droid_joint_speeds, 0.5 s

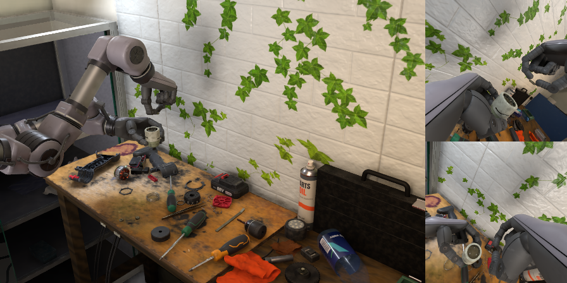R joints 59 -10 75 -4 -98 -3, 694 -179 998, -1 0 -100, 99 14 -1, 2, tips 15 34 108, 22 55 110, 5 45 62, -12 43 56, -28 40 50. L joints 49 -19 52 57 -55 12, 691 -147 910, -17 -96 -23, -98 18 -4, 33, tips 15 -21 124, 23 -72 125, 5 -65 125, -12 -43 56, -28 -40 51. Torso joints 328. Base. Camera -29 -1119 1462, 64 64 -43, 70 -71 -3

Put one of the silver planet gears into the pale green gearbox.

[0.02, 0.00, -0.03, 0.07, 0.02, -0.10, 1.00, 0.000, 0.000, 0.000, 0.000, 0.000, 0.000, 0.000, 0.000, 0.000, 0.000, 0.000, 0.000, 0.000, 0.000, 0.000, 0.00, 0.00, -0.01, 0.03, 0.00, -0.02, 0.82, 0.000, 0.000, 0.000, 0.000, 0.000, 0.000, 0.000, 0.000, 0.000, 0.000, 0.000, 0.000, 0.000, 0.000, 0.000, 0.000, 0.000, 0.000, 0.000]
